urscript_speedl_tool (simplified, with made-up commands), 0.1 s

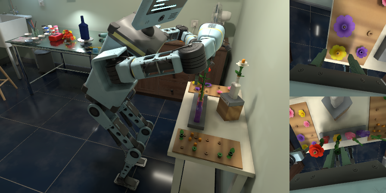R 336 447 956, 0 100 -2, -26 -2 -97, 20. L 375 658 1221, 0 100 0, -32 0 -95, 67. Base. Camera 1479, 0 55 84, 100 -1 0

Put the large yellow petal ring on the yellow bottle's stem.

right: speedl(in_tool([-0.001, -0.003, 0.018, 0.00, 0.00, 0.00]), a=5)
right: rq_move(220)
left: speedl(in_tool([0.001, -0.002, 0.032, 0.00, 0.00, 0.00]), a=5)
left: rq_move(99)
set_base([0.000, 0.000, 0.00])
